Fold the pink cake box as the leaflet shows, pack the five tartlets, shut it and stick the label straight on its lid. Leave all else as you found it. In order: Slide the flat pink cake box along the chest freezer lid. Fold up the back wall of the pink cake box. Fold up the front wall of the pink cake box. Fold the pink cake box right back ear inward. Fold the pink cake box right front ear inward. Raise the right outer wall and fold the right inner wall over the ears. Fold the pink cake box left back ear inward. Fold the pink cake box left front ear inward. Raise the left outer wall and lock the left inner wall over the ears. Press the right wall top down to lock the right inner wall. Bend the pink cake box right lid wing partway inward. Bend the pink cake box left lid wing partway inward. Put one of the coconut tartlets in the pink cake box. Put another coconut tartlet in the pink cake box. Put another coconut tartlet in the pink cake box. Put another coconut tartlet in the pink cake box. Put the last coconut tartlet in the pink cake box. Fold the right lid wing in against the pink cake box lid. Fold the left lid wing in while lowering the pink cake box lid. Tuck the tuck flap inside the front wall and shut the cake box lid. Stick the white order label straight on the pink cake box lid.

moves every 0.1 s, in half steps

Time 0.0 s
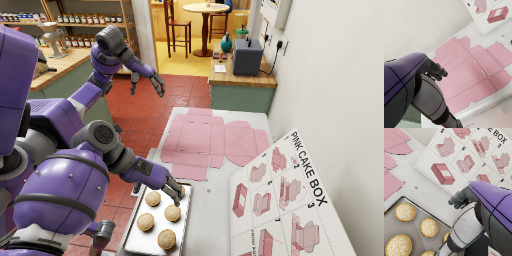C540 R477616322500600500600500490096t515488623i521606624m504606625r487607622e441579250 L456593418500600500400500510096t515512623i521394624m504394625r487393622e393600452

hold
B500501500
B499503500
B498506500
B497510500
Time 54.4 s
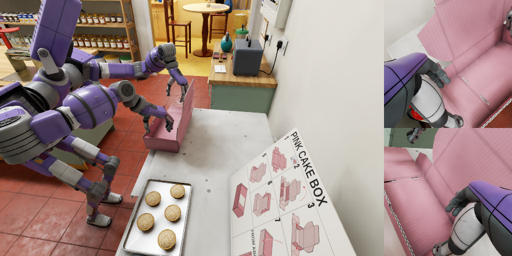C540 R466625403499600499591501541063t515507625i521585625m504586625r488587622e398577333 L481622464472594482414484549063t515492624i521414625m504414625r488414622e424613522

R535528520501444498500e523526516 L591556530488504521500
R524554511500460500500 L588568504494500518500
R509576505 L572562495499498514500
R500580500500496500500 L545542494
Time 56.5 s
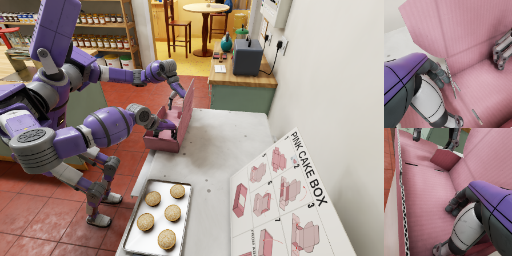C540 R472644405501600500576499565063t515507624i521585626m504585625r488587622e403589335 L480636450479591465407492536064t515492624i521413625m504414625r488414622e420625521

L473508444508474461500i501503500
Rt500505500 L487508442515470454500
Rt500503500i500502500m500501500 L498508438518468453500
Rt501508500i500498500m500498500 L511510440522466459500
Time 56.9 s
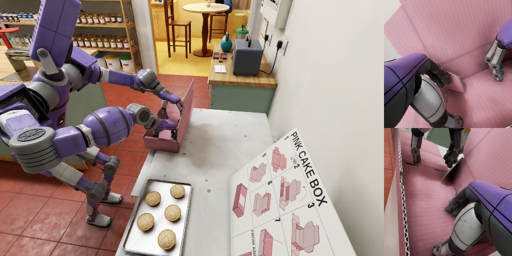C540 R472644406501600500576499565063t515507625i521586626m504585625r488587622e403588335 L479638439517595476403521515062t515492624i521416625m504414625r488414622e419630518

Rt501515499i500493499m500496499 L520508445525464464500
L518504463518474476500i500499500
Rt501514499i500495500m500498500 Li500498500
Rt501511499
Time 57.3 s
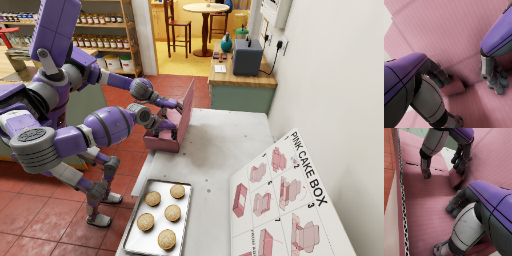C540 R472644406501600500576500565060t515509624i521585625m504582625r488587622e403588335 L482638433533594489406534503062t515492624i521416625m504414625r488414622e423632507

Rt501507500i500496500m500502500 Li500498500
Rt501503500i500498500 L498494519492514514500i500498500
Rt500501500i500499500m500503500 L487480540482530527500
Rt500500501 L476448547481530521500i500498500
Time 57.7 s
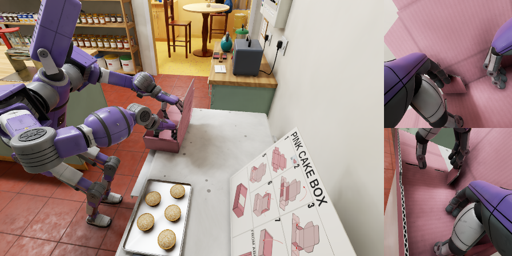C540 R472644406501600500576499565059t515511624i521585625m504583624r488587622e403588335 L480637437523595481404525511063t515492624i521415625m504414625r488414622e421631513

Rt500500501i500500501m500502501 L473418538488520509500
Rt501500501 L473420538494524488500
L479446544495538471500i500501500e451484583
Rt500498500 L480466553495548461500e424488605
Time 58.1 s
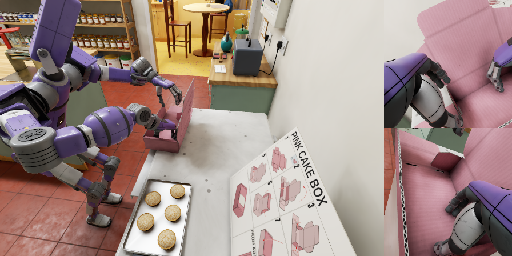C540 R472644406501600500576499565059t515511624i521584626m504585625r488587622e403588335 L474622445524592470410533529064t515492624i521413625m504414625r488414622e416626526

L478478551493548460500e410492600
Ri501501500 L460508545493540464500e397494595
L443542534492528474500
L455568519494518485500
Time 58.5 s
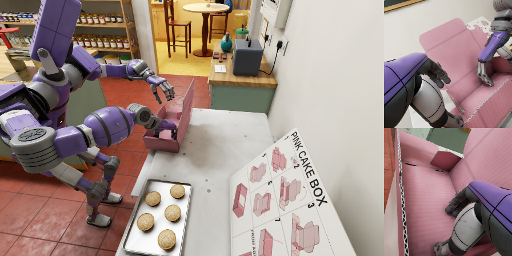C540 R472644406501600500576499565059t515510624i521584625m504584625r488587622e403588335 L464624455537582457435557550063t515492624i521414625m504414625r488414622e395624546

L489578501
L531558489
L561526484
L566502470
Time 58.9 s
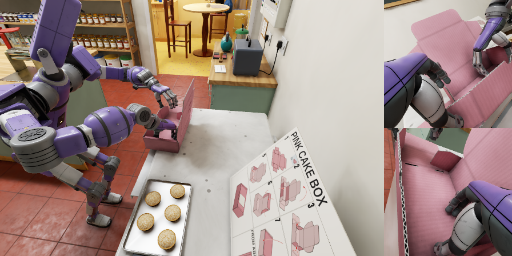C540 R472644406501600500576499565059t515510624i521584625m504585625r488587622e403588335 L471633453537581455436558551064t516494624i521414625m504414625r488414622e393629545

L558498454502500501500
L542502436511498509500t498498501
L522506426521496519500
L503512427534496531500t499497501
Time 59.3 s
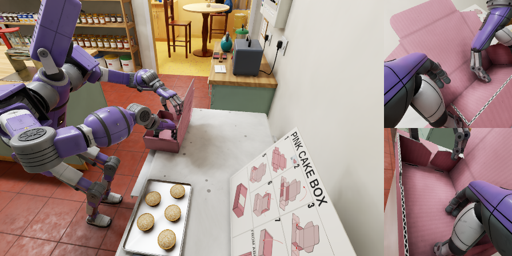C540 R472644406501600500576499565059t515510624i521584625m504584625r488587622e403588335 L477633440529589464430546556064t513494625i521414625m504414625r488414622e408633531

L490516434543496539500t501497500
L479518449548496542500
L473520464547498541500t502498500
L477516480532498530500t502499500
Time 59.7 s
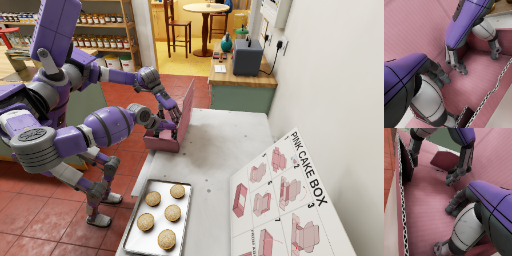C540 R472644406501600500576499565059t515510624i521584625m504584625r488587622e403588335 L472638431502600496422504563061t514491625i521414625m504414625r488414622e425625512

L491508493515498514500t502500500
Lt502501500
L504500501498500499500
L513488510485502486500t502502500
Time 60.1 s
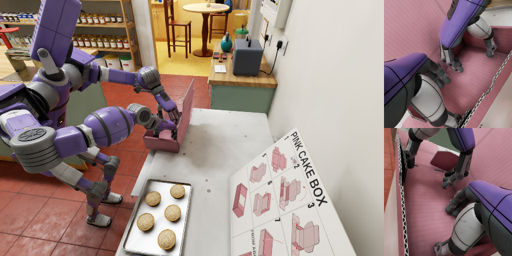C540 R472644406501600500576499565059t515510624i521584625m504584625r488587622e403588335 L471638431500600497422502562061t515490625i521414625m504414625r488414622e427623509

L524474521468502470500t501502500
L528460539455502460500
L523448548453502459500t500502500e434526588
L516434545461502465500e447508572
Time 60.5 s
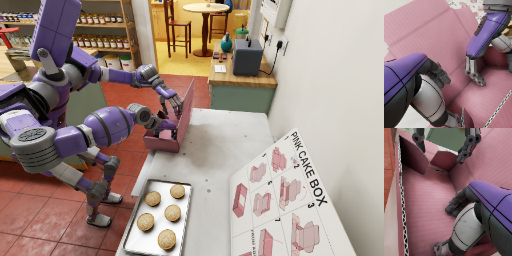C540 R472644406501600500576499565059t515510624i521584625m504584625r488587622e403588335 L477628438526591468429541557063t516492625i521414625m504414625r488414622e416628524

L507426536474502475500t499501500
L504448521485502486500t499500500
L502480507
hold
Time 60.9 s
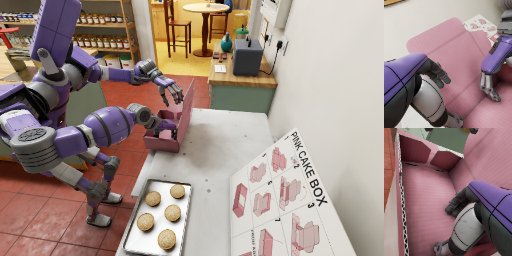C540 R472644406501600500576499565059t515510624i521584625m504584625r488587622e403588335 L477618441534585460433552553063t515493625i521414625m504414625r488414622e412627530

hold
hold
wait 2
L504504498
hold
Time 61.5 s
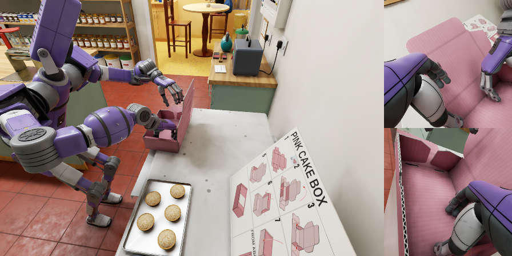C540 R472644406501600500576499565059t515510624i521584625m504584625r488587622e403588335 L477618441534585460433552553063t515493625i521414625m504414625r488414622e412627530

hold
hold
L492506537497484488500
L483510575494470475500
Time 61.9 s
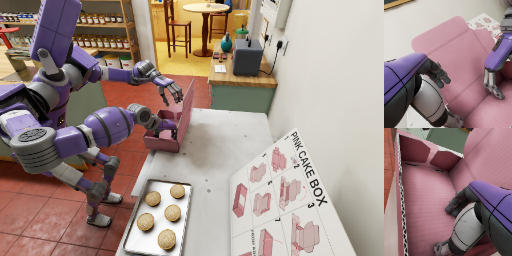C540 R472644406501600501576499565059t515510624i521584625m504585625r488587622e403588335 L476619446542582461433556548063t515493625i521414625m504414625r488414622e410628532

L475516592490466467500e399524569
L472524585488468466500e390524561
L471534576490474467500e385534545
L470548562488484470500e379548526
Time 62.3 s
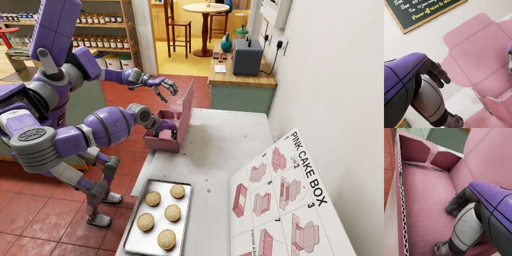C540 R472644406501600500576499565059t515510624i521584625m504585625r488587622e403588335 L471623464567566467441575529063t515493625i521414625m504414625r488414622e387634545

L469560550488494473500e375562502
L471568541488498476500
L482578529494498485500
L497582513498498493500
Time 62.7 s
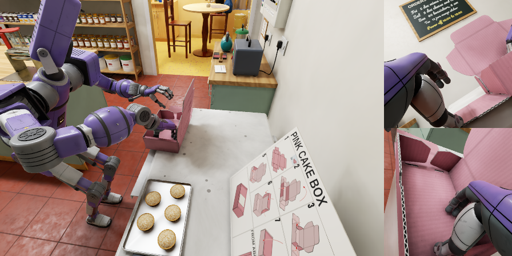C540 R472644406501600500576499565059t515510624i521584625m504585625r488587622e403588335 L466637471576553464452585523063t515493625i521414625m504414625r488414622e363647542

L518554499
L533520493
L540502493
L539496492500502503500
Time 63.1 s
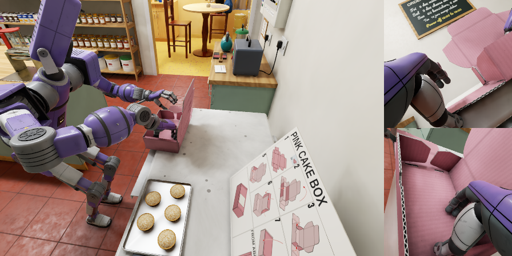C540 R472644406501600500576499565059t515510624i521584625m504585625r488587622e403588335 L472642470577553464452585523063t515493625i521414625m504414625r488414622e364652537

L529466492497504508500
L518434493493504515500
L511412486488498526500
L510412475482486534500t500498500
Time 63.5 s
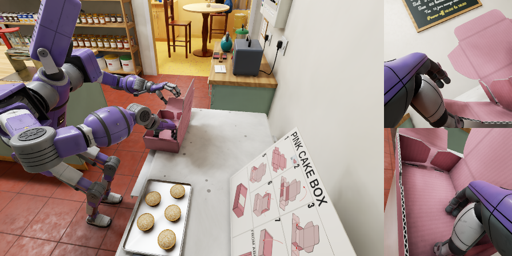C540 R472644406501600500576499565059t515510624i521584625m504585625r488587622e403588335 L475628468569560460441579517065t515494624i521414625m504414625r488414622e377642543

L504424455479478537500t500497500e600490466
L499440439479476537500e608512432
L494482432485492529500t501497500e578520431
L493520431492508517500e537520453
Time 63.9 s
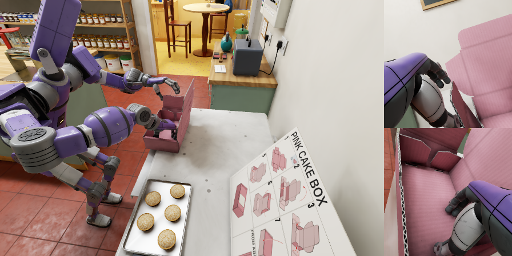C540 R472644406501600500576499565059t515510624i521584625m504584625r488587622e403588335 L474618457560569459424566501063t514492624i521414625m504414625r488414622e396643533

L499552452500518503500
L507556468506522489500t502500500
L507538478521530486500t502501500
L506514476535538487500t502502500
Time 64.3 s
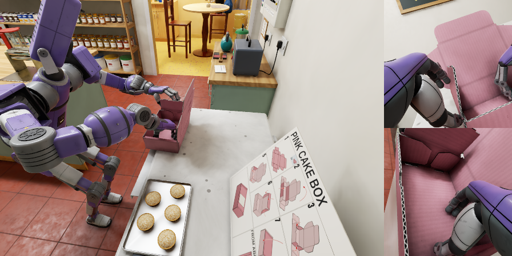C540 R472644406501600500576499565059t515510624i521584625m504584625r488587622e403588335 L474628448554571455430568522061t514490624i521414625m504414625r488414622e395643533

L506504476545538494500
L503504480546532500500t502502500
L501504486532520502500
Lt500501500
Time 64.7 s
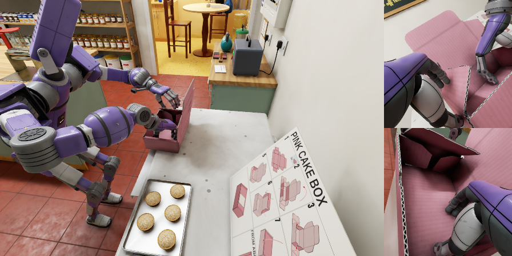C540 R472644406501600500576499565059t515510624i521584625m504584625r488587622e403588335 L474628445547581465438559551063t516492624i520414625m504414625r488414622e403630537

hold
Lt499500500i502500500
L504504498502502501500t499497500i501503500m500503500r500503500
L510506493509514502500t500494500i501505500m500505500r500505500
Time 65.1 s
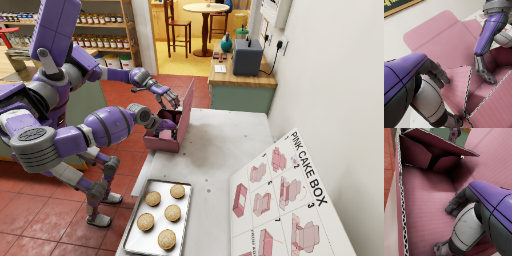C540 R472644406501600500576499565059t515510624i521584625m504584625r488587622e403588335 L474629445547581465438558553061t515491624i520414625m504415625r488415622e403629537

L516510489516526502500i501506500m500505500
L519512489520534503500t500495500i501506500m500505500r500505500
L517512491522536507500t500496500i500505500m500505500r500505500
L517512491524534511500t500501500i500505500m500505500r500505500
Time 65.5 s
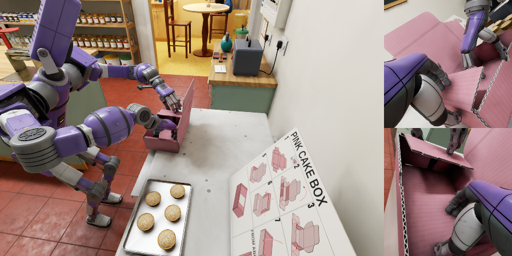C540 R472644406501600500576499565059t515510624i521584625m504585625r488587622e403588335 L476631443536588468452547574049t515485624i521420625m504422625r488422622e409621537

L519514489527536514500i500505500m500505500r500505500
L520516490527548508500i500505500m500505500r500505500
L523518490523564503500i500504500m500505500r500505500
L525524491523572500500i500504500m500503501r500505500
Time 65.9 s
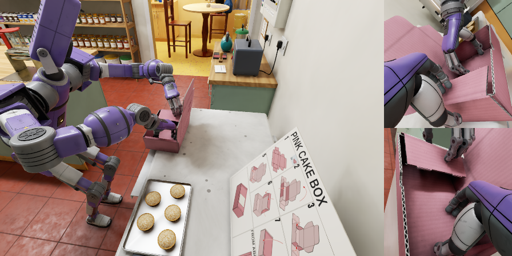C540 R472644406501600500576499565059t515510624i521584625m504585625r488587622e403588335 L480632442522594473483531594045t515488624i521426625m504430623r488428622e418616529

L523528490526568502500i500504500m500502502r500505500
L516528492529544505500i500504500m500497502r500505500
L510524497532514504500i500504500r500505500
L506520502535498504500i500504500m500498500r500505500
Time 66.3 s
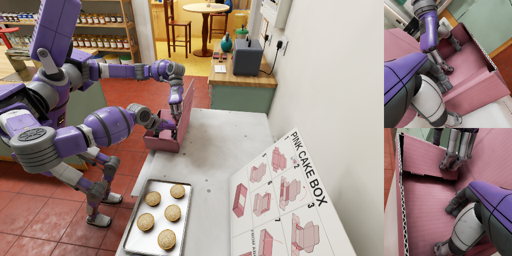C540 R472644406501600500576499565059t515510624i521584625m504585625r488587622e403588335 L482636441514598488508511599044t515488624i521431625m504428625r488433622e427613516

L503520502534492506500t501490500i500502500m500503500r500501500
L502524501523488510500r500501500
L500528503512486514500t500491499i500501499m500504499r500502499
L501524506501500511500t500493499i500504499m500505499r500502499
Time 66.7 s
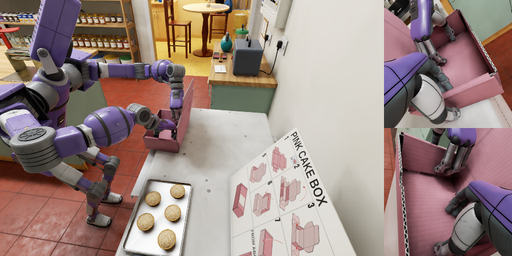C540 R472644406501600500576499565059t515510624i521584625m504585625r488587622e403588335 L481640442507600502501498600031t516478624i521433624m504432625r487433622e429610513

L504518508496520505500i500504500
L507512510492528501500m500503500r500501500
L507508510490526503500t500497500i500503500m500503500r500500501
L505504509485516503500t500495499i500504499m500504500r500500501
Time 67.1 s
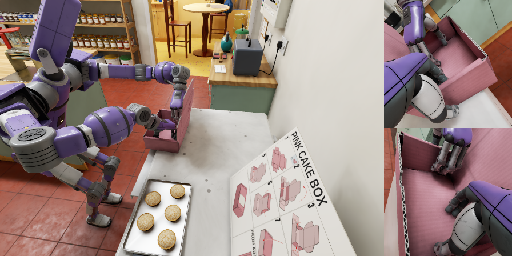C540 R472644406501600500576499565059t515510624i521584625m504585625r488587622e403588335 L482642443506600496517503598025t516474623i521435625m504434625r487434621e430611510

L504500508482506504500t500494499i500506499m500505500r500501500
L504498508479500504500t500494499i500507499m500505499r500502499
L504496505482500504500t500494499i500508498m500506498r500502499
L503498502497500500500t500494499i500509498m501507498e497496508
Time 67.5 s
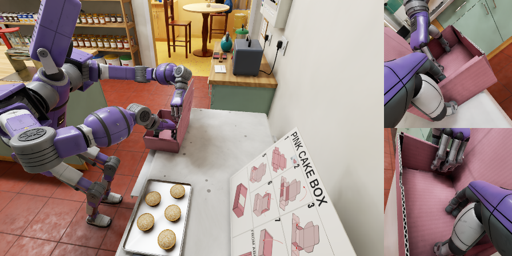C540 R472644406501600500576499565059t515510624i521584625m504585625r488587622e403588335 L482641443503598483520516597016t516468622i521437625m503436625r487436621e429614511

L503502500512498497500t500493498i500510497m501507498
L503504500521498496500t501492498i500511497m501507498r500501500
L503508500520500497500t501490497i499511497m500508498
L504510501511500499500t501489497i499511497r500501500
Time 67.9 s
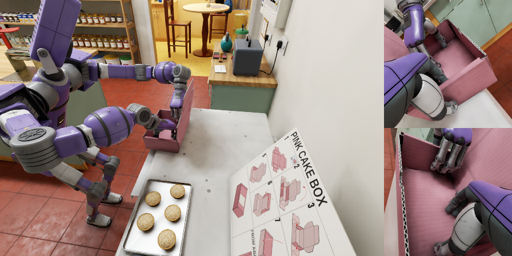C540 R472644406501600500576499565059t515510624i521584625m504585625r488587622e403588335 L481641443505600495521504598014t516468623i521438625m504438625r487436621e430611510

Lt501487496i499511497r500501500
Lt501486496i500511497r500501500
Lt501485495i500512496r500501500
L504508505t501484494i500513496m500508497r500502500
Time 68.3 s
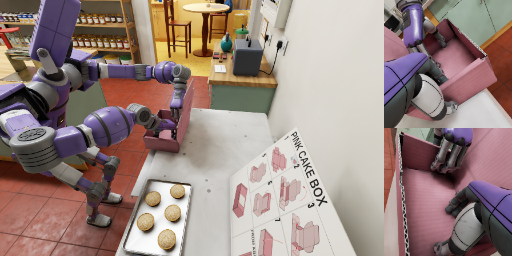C540 R472644406501600500576499565059t515510624i521584625m504585625r488587622e403588335 L482641443505600495521504598014t516467623i521439625m504439625r487438621e430610510

L505506506493498502500t502483493
L504504508484498505500
L504500508479500504500t502482493i499513495r500502499
L504498505482500504500t502480493i498515495m501510497
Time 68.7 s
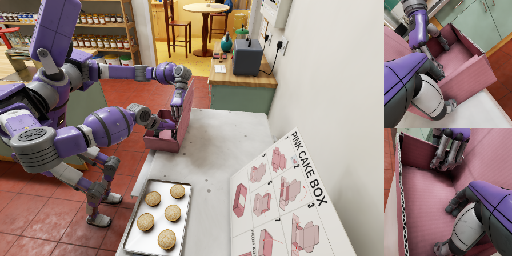C540 R472644406501600500576499565059t515510624i521584625m504585625r488587622e403588335 L482641444503599486520513597009t516465622i522441625m503440625r487439621e429613511

L504498501497498500500t502480493i498516495
L501500496512498497500t502480492i499514495m501508497
L502504494521500496500t503478491i500516494m501510497r500501500
L502508494520500497500t503476489
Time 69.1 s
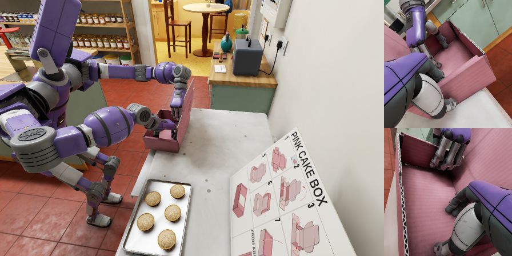C540 R472644406501600500576499565059t515510624i521584625m504584625r488587622e403588335 L482641444505600493520506598004t516463622i521445625m504444625r487441620e429612511

L502508497511500499500t503474488i499517493
hold
hold
R494494498
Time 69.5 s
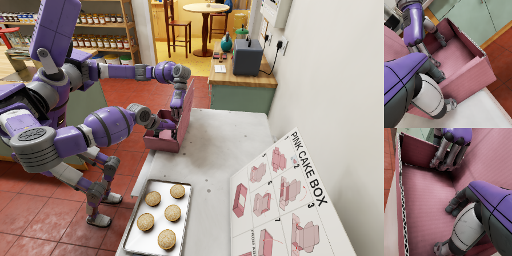C540 R472644406501600500576499565060t515510624i521585625m504585625r488587622e403588335 L482641444505600495520503598003t516464623i521446625m505445625r488441620e430611510

R492456497
R494410501t500498500i500501500
R491392508501504498500e490446503
R483422538502526494500e499444514
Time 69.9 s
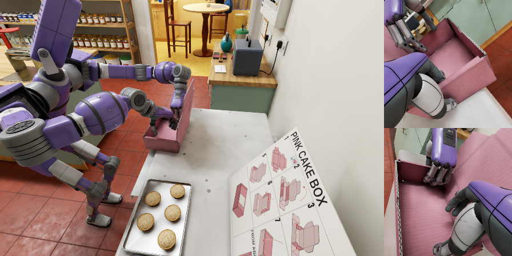C540 R470627407501600500578499562063t515508624i521586626m504586625r488587622e402581335 L482641443505600495520503598003t516464623i521446625m505445625r488441620e430611510

R475470569503550490500 L503508500
R472492589505562486500 L511508499
R473496593507564485500 L521508499503498500500
R485498605507562485500e558468611 L528508499
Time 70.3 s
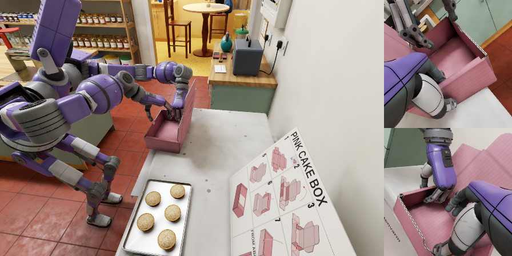C540 R465625423510600501595491528063t515508624i521586626m504586625r488587622e407573345 L484641443505600496520503598003t516464623i521446625m505445625r488441620e431610508

R499504616505556486500e562474639 L530508498500498500500t504472487i499515493m500509496r500501500
R513510611503540492500e552490639 L530508498
R520514599501528498500e538506621 L530508498500496500500
R517510556e519508570 L530508498
